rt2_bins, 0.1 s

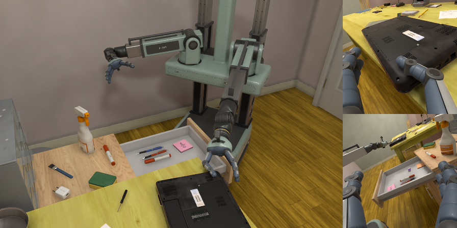R 482 -381 309, 64 76 -7, 68 -61 -39, 126, tips 0 -75 146, 12 74 147, -12 74 147. L 930 325 280, 94 22 -27, 17 -96 -20, 59, tips 0 2 141, 12 -74 146, -12 -74 147. Camera 1651 530 1000, -74 -38 -55, -46 89 1

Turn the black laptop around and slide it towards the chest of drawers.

0 128 128 128 128 128 128 0 128 128 128 128 128 128 128 128 128 128 128 128 128 128 128 188 128 126 127 128 128 128 128 128 128
